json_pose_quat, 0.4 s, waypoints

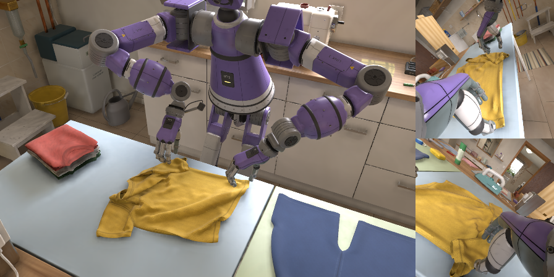R 379 -57 56, 7 0 -100, 99 7 7, 45, tips 15 17 124, 21 76 125, 4 76 125, -13 77 122. L 360 201 43, 4 -6 -100, -54 84 -7, 44, tips 15 -17 124, 21 -76 125, 4 -76 126, -13 -76 122. Base. Camera 1155 478 850, -71 -36 -61, -45 89 0
{"right": {"position": [0.379, -0.057, 0.056], "rotation": [0.025, 0.680, 0.732, 0.025], "gripper": 0.045, "thumb": [0.015, 0.017, 0.124], "index": [0.021, 0.076, 0.125], "middle": [0.004, 0.076, 0.125], "ring": [-0.013, 0.077, 0.122]}, "left": {"position": [0.360, 0.201, 0.043], "rotation": [0.012, -0.284, 0.958, -0.033], "gripper": 0.044, "thumb": [0.015, -0.017, 0.124], "index": [0.021, -0.076, 0.125], "middle": [0.004, -0.076, 0.126], "ring": [-0.013, -0.076, 0.122]}, "base": [0.000, 0.000, 0.000]}

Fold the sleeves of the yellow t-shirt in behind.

{"right": {"position": [0.413, -0.065, 0.111], "rotation": [0.019, 0.681, 0.732, 0.019], "middle": [0.004, 0.077, 0.126], "ring": [-0.013, 0.076, 0.122]}, "left": {"position": [0.381, 0.207, 0.095], "rotation": [0.011, -0.388, 0.922, -0.023], "thumb": [0.015, -0.016, 0.124], "index": [0.021, -0.077, 0.125]}}
